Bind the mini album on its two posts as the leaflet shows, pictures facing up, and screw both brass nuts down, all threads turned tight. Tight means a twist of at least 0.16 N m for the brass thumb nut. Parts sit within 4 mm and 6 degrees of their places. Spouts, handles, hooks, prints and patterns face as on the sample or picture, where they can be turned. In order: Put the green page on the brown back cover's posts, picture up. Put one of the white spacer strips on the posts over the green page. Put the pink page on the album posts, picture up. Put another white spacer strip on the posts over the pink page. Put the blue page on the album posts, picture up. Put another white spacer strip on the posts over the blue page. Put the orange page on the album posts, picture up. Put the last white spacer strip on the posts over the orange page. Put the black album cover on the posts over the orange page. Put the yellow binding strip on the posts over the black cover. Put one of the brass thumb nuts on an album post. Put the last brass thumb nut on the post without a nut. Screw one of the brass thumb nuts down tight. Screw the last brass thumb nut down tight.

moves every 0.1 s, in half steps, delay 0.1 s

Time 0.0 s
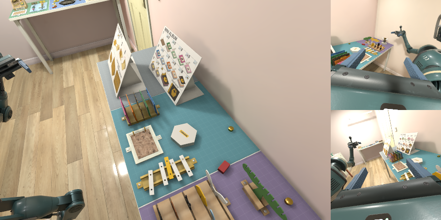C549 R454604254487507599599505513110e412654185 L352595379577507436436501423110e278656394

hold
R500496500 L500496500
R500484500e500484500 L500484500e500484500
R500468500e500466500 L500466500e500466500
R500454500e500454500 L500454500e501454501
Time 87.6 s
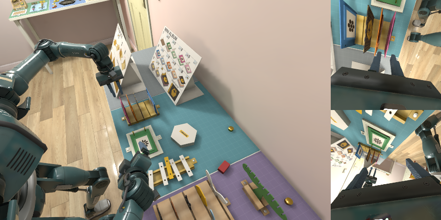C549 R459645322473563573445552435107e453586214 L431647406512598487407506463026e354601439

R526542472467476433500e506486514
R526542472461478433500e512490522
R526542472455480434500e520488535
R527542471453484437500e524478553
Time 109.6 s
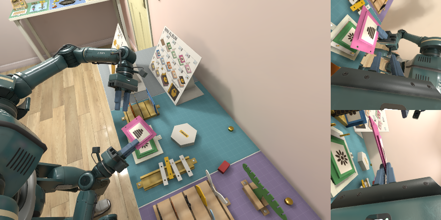C549 R464648338580485558485401495005e414669232 L447628361488558419444429457026e383604430

R496530502483526509500e458526548 L492552482503512470500
R497528500486524509500 L491558480503512473500
R497528500490520507500 L491558478503512476500
R499530501493514504500 L492556479504510479500e490518502
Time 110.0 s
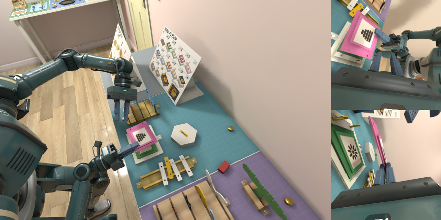C549 R463654338590497543493401509005e406674242 L445639357494561421426444462026e380610431

R499532501494508503500 L492550482502508483500
R500530500 L493538488501504487500
R500526500 L494526492501502493500
R500516500500500500500 L498510496
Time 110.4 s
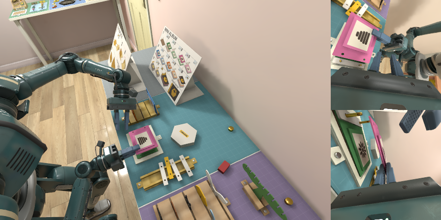C549 R462661338592501538495401512005e403675245 L443649354497563423418454466026e378614431

hold
hold
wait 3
R495500511
R491504522
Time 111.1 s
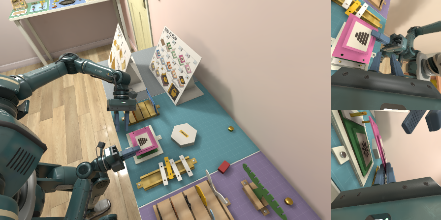C549 R462662338592500538495401512005e402675245 L443650353497563423418454466026e378615431

R492508520
R495510514
R499514507
R500516503
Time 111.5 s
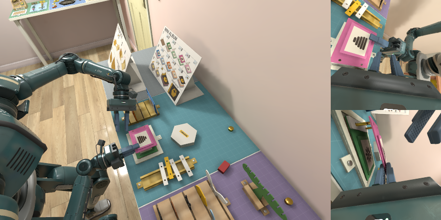C549 R461664342593500538495401512005e401676248 L443650353497564423418454466026e378615431

R500516500
R499514499
R500510500
hold
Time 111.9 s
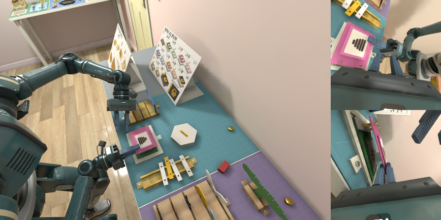C549 R461667342592500538495401512005e401676248 L443650353497563423418454466026e378615431

hold
hold
R500506500
R500512500
R500516500
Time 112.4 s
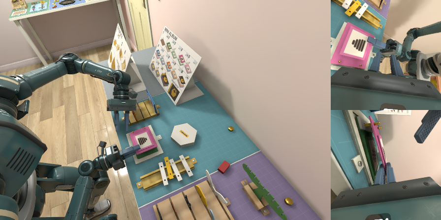C549 R461668342592500538495401512005e401676248 L443650353497563423418454466026e378615431

R500516500
hold
R500504500500500500510 L502500504
R500500500500500500507 L506496522507502498500
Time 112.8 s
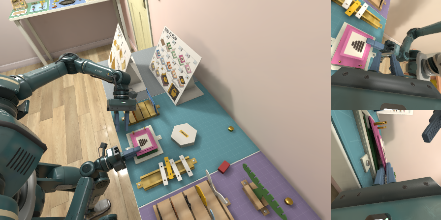C549 R461671342592500538495401512005e401676248 L443650353497563423418454466026e378615431

Re508498500 L511490538514502497500
R500502500e528496496 L510492531511502497500
Re548490496
R500502500e558486497
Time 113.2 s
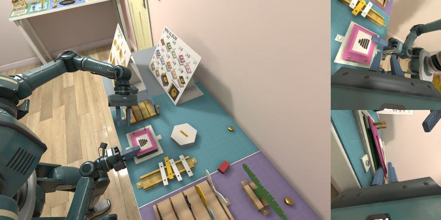C549 R461671342592500538495401512012e403675247 L445648359497568427417458464026e378612431

Re558484499
R493504496e540490499 L505496518507502498500
R483504492e511496494 L516488548518504495500
R476506488 L522482570525504493500
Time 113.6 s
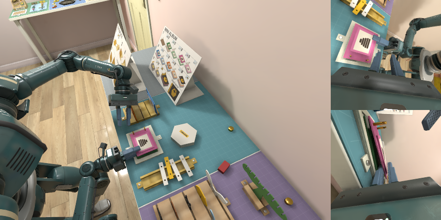C549 R460670342592500538495401512012e414673247 L445648360497570429416459464026e378611431

R468510487 L522482576527504492500
R466510487 L522486576528504493500
R461506486 L522488576528506493500
R470478488 L522490576528506493500
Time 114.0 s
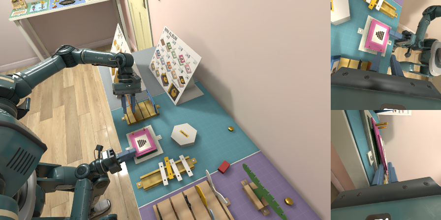C549 R455671340593499538495401512012e412673245 L450645376499582443413471459026e379605431

R480446492499500501540 L524494577528504493500
R490422496496488496540e519492485 L525498578529504492500
R490416499488468486540e551474457 L524502580529506492500
R490430502484450476540e575450425 L525506578528506493500
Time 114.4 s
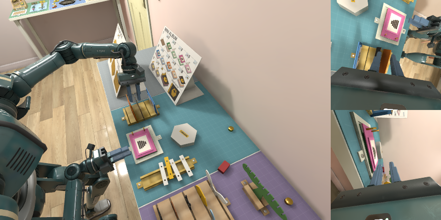C549 R450662338591500541494401513025e412673243 L455643393502592461411484458026e381600431

R492452503481438471540e589426405 L525508578528504493500
R492466503476432467540 L524510577528504493500
R490470502475430465540 L524510574528504493500
R490472499476430461540 L519508562522504494500
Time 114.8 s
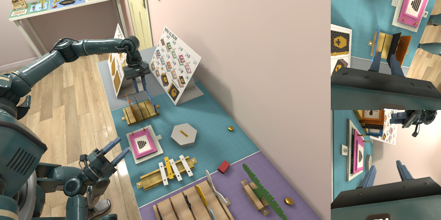C549 R449650339565493576468407519062e429658225 L460645410505598481408497460026e383597430

R491472495479432458536 L514508549518504495500
R496480493483446465500 L510506531511502497500
R498488496489466476500
R499494499494480483500
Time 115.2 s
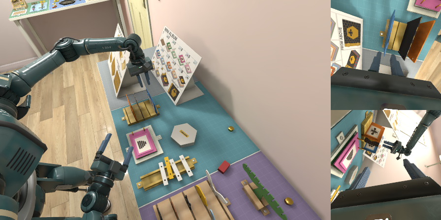C549 R447643338521494598436423510099e439638211 L463646420508600494407505463026e384596429

R496492499495484485500e493500493
R499494499494486486500e498494496
R503498497494486486500 L500500500
R503496497494486486500e542438501
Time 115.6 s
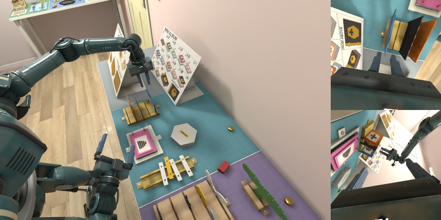C549 R446642338508497600427432504107e438636209 L463646420508600494407505463026e384596429

R501492496495484485500
R501492493495482479500e540426504
R505490491493478472500e536422506
R505490491493476469500e530426509
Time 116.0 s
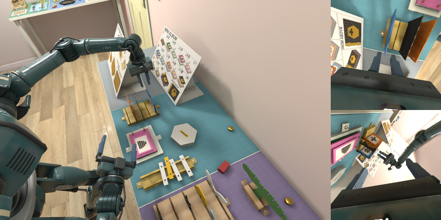C549 R447640337496501600419442497107e447622210 L463646421508600494407505462026e384596429

R507488490495476465500e523434511
R511488485493470449500e519432509
R516490482492466435500e517424511
R522494479493466428500
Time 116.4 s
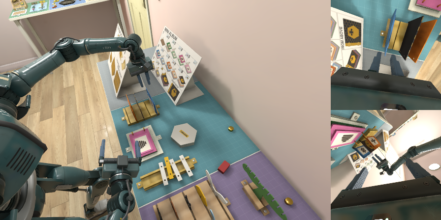C549 R448638335478509597407467483107e452607211 L463646420508600494407505463026e384596429

R525498479495466427500
R529504481495468424500
R532510481495470424500
R535518480495470424500
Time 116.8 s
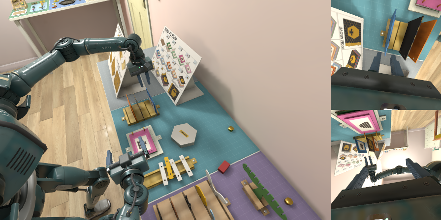C549 R453638330466530589410517460107e454594214 L464646420508600494407505463026e384596429

R538524480492470424500
R538530480486470424500
R539532482482472426500e502464513
R539536482476474426500e503476514
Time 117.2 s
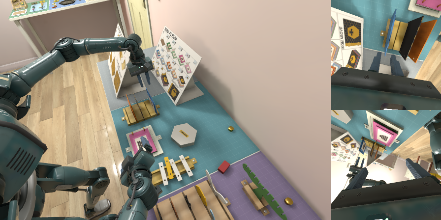C549 R461643326471554579443556440107e455586216 L464646420508600494407505463026e384596429

R538540483472476427500e506480520
R540540483467480430500e508462532
R539540482461484431500e509434555
R538538480455486431500e508422576
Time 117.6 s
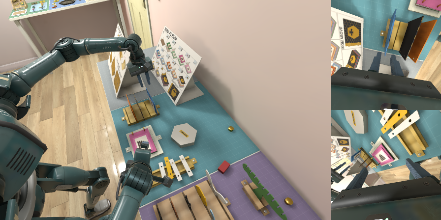C549 R469651322493578562488561422107e456580221 L464646420508600494407505462026e384596429

R538536480452488434500e515454577
R539534482450492437500e526504571
R536530485451496438500e536542564
R529520489460498449500e532550557
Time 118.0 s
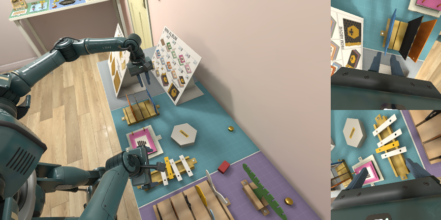C549 R477659318531589533519528406107e459571236 L463646421508600494407505462026e384596429

R521512492472500463500e523542543
R513506495484500479500e512526525
hold
hold
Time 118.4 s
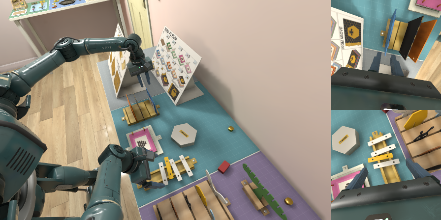C549 R482662317555582514523501403107e464580245 L464646421508600494407505463026e384596429

hold
hold
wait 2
R506518503500498500500 L501516499
R512534508e509532505 L503534497
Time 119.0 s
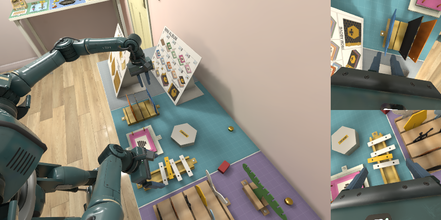C549 R482663317556582514523500403107e464580245 L464646420508599494407505462026e384596429

R516538509500498500500e509544505 L503544497
R514532508500498500500e506536505 L503540500e500510503
R510528504 L501538499
R509524503 L503536500501500499500
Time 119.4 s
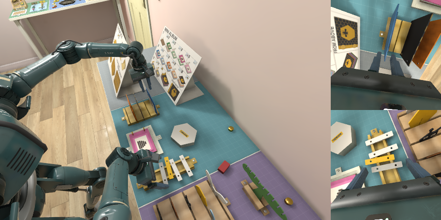C549 R485670318555582514525500403107e466587246 L464655420508600494407505463026e384599429

R507516501 L501536501
L501530501
hold
L500506500
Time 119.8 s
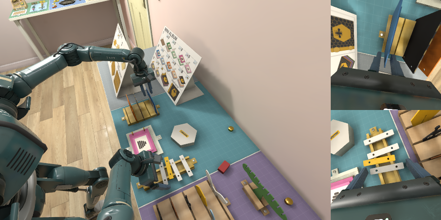C549 R486673319555582514525500403107e467590247 L464662420508600495407506463026e385602429

hold
R500500500500500500485 L500500500500500500474
hold
hold
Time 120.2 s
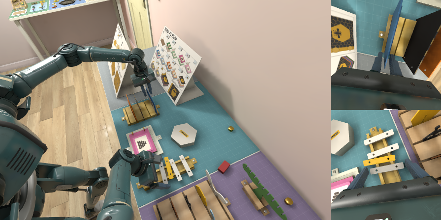C549 R486673319555582514525500403098e467590247 L464662420508600495407506463016e385602429

hold
R500500500500500500497
hold
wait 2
R489476498 L497474500
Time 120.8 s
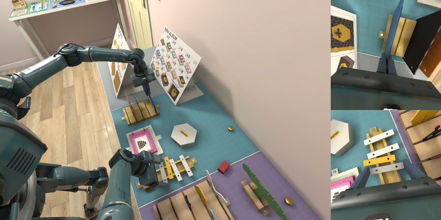C549 R486673319555582514525500403093e467590247 L464662420509599495408506462002e385602429

R479452496500498500500 L496444499
R470438505501488499500 L494414497
R468444517500478500500e491462486 L494400497
R473466529500468500500e493468496 L494392497499498501500
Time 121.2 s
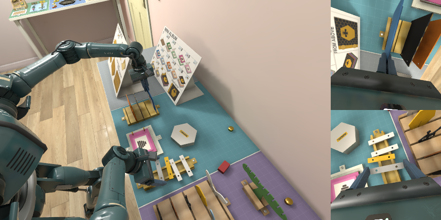C549 R482665319555582517528500404093e465585244 L464652420509599495407506463002e384598429

R479488538500464500500e497486503 L490396493496496504500
R482498540500462500500 L478422485489490512500
R483498542500462500500 L467454474482484519500
R483500542500460500500 L461482472478482523500
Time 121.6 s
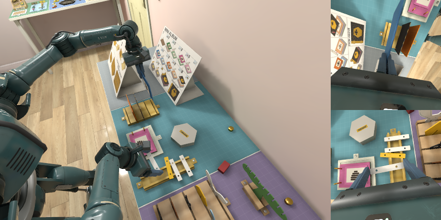C549 R477660326549582530552500414093e465581244 L461631418505599491409501459002e384589428

R482500540499460501500 L459494470477480525500
R483500539499462501500e500492508 L461500469477480525500
R483498539500462500500e499488513 L462500470475480523500
R481498537500462500500e499488513 L462498470475480523500
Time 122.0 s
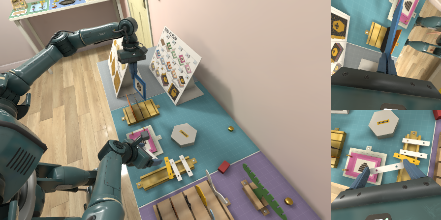C549 R473660335538582542574500433093e465581246 L453628412491596475417479448002e384590428

R481500537500462500500e499488516 L461498472475480523500
R481500537500462500500e499486518 L462498470477480525500
R481498537500462500500e502498515 L464498472478480523500
R481498537501462501500e503508514 L464496469477480522500
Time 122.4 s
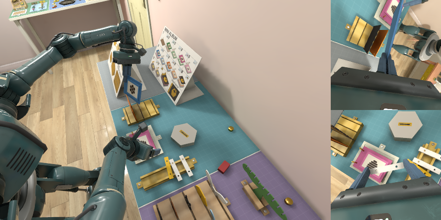C549 R469660343525582551590500456093e464578250 L445628405480588456432456442002e381593430

R481500537501462501500e502504521 L465496470475480523500
R480500536500462500500 L465496470475480523500
R481498535500462500500 L465496473475480523500
R480498536500460500500 L465494470477480522500
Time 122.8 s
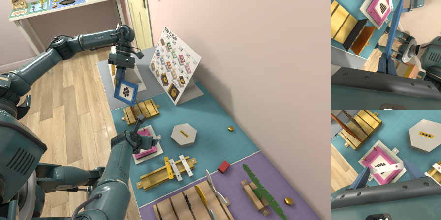C549 R465660351510582556599500483093e465578254 L437627399474575439450435443002e377596433

R480498536500460500500 L466494471478480523500
R479500535500460500500 L471494476480482522500
R480500533500462500500 L475496480481486518500
R481500532501464499500 L480498484485488513500
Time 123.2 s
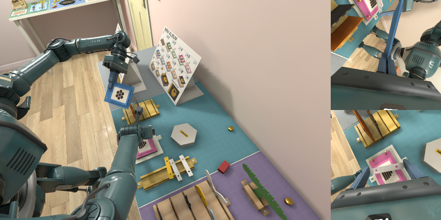C549 R461659358493582557599501512093e466583259 L430626393473559424470420449002e370600436

R484500529501468499500 L484496488489490512500
R487508523500474500500 L491498492
R491516516500480500500
R495524509500488500500
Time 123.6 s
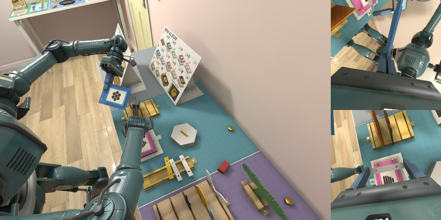C549 R457660364480582554594500534093e467591263 L426625390474550417480414454002e365602437

R500526503
R500520500
R500508500
hold
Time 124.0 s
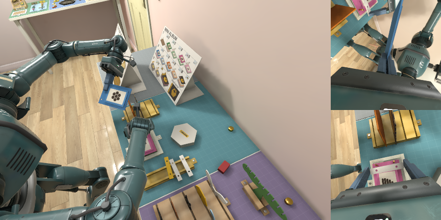C549 R457664365477582553592501539093e467596265 L427625390474550418480414454002e365602437

hold
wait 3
R495498509
R489496517500500497500
R488500519
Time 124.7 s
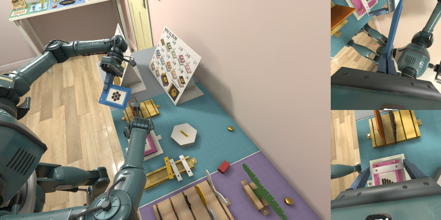C549 R456664366477582553592501539093e467595266 L427625390474550418480414454002e365602437

R491506513
R496512507500502500500
R499514501
R500516500
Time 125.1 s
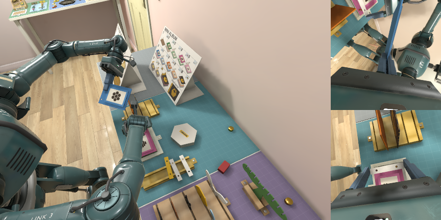C549 R454665369478582553592499539093e467595269 L427625390474550418480414454002e365602437

R500516500
R500510500
hold
hold
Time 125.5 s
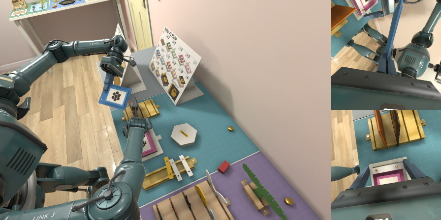C549 R454668369478582553592500538093e467597270 L427625390474550418480414454002e365602437

R500506500
R500512500
R500514500
R500512500
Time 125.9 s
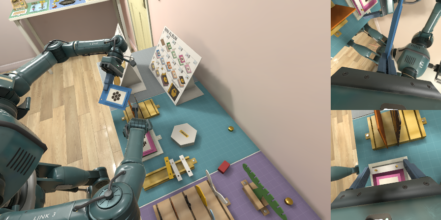C549 R454670369478582553592500538093e467597270 L427625390474550418480414454002e365602437

R500508500
R500504500500500500510
hold
hold
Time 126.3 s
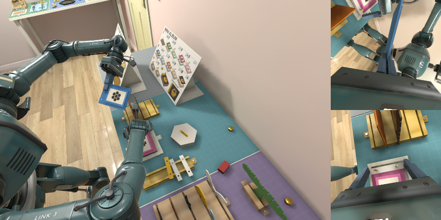C549 R454671369478582553592499538101e467599270 L427625390474550418480414454002e365602437

hold
R500496497
R505476486
R512454473500502503460
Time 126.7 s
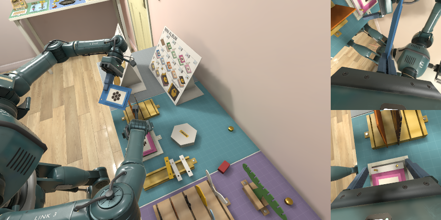C549 R454671369478582553592500538103e467598270 L427625390474550418480414454002e365602437

R516440460502514510460e502458448
R517436450501530520460e501456435
R518432443500550533460e496458419
R518434440500562541460e491464413
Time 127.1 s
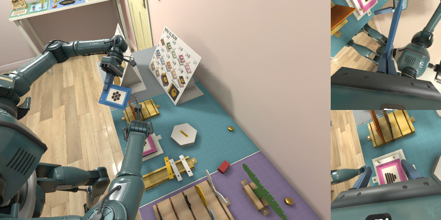C549 R458658360479580557597509524079e467591259 L427625390474550418480414454002e365602437

R516440441502568545460 L500500500
R515444446504568548461
R511452450507566551500
R510456452510564553500
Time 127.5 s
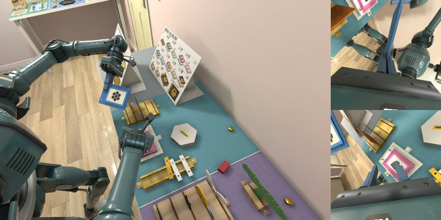C549 R461645347484572568588541477042e464584241 L427625390474550418480414454002e365602437

R508462456512560555500
R507468460513558556500
R504472463516556559500
R503474465519554559500
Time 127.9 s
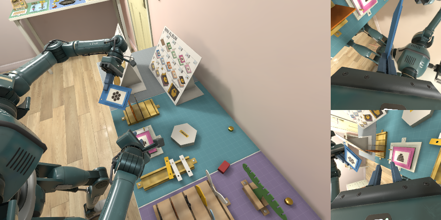C549 R463637338490559580547573451026e459582225 L427625390474550418480414454002e365602437

R502480466522552562500
R500484470523548563500
R501488473526544566500
R499488475528540564500
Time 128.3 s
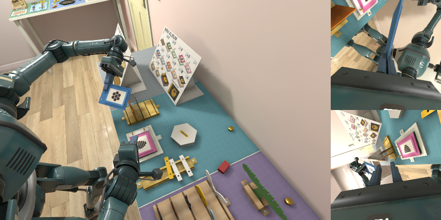C549 R463633331499542591490590458026e452586212 L427625390474550418480414454002e365602437

R498492479526532557500
R497494486526524549500
R500498489523520543500
R498498490518516539500
